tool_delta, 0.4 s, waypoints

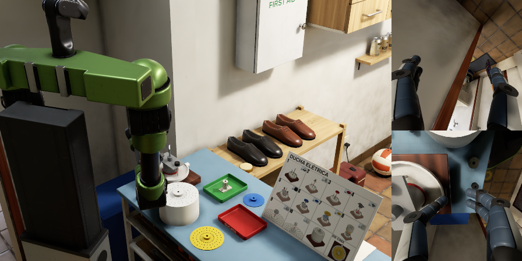R -215 1140 1668, -3 100 -1, -69 -3 -72, 33, tips 0 -26 145, 12 24 147, -12 24 147. L -855 1017 1924, -21 88 43, -37 33 -87, 126, tips 0 75 145, 12 -74 147, -12 -74 147. Base. Camera 2129, -1 49 87, 100 2 0

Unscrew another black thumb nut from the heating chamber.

R523436452502501557501t500500500i500500500m500501500 L500500500500500500500 B500500500
